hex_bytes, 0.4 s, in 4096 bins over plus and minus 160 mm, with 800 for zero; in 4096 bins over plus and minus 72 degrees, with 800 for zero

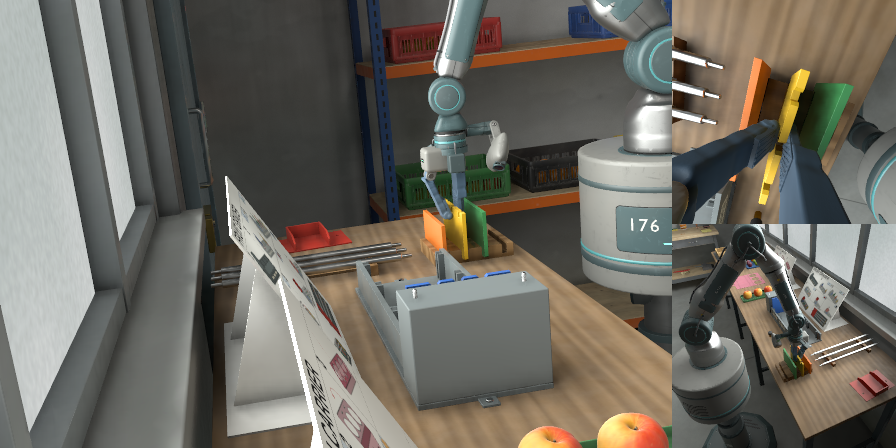R 201 421 1635, 0 100 0, 99 0 13, 7. Base. Camera 1343, -3 24 97, 99 11 0

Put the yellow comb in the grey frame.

7FD7F4705800800800FFF800800800
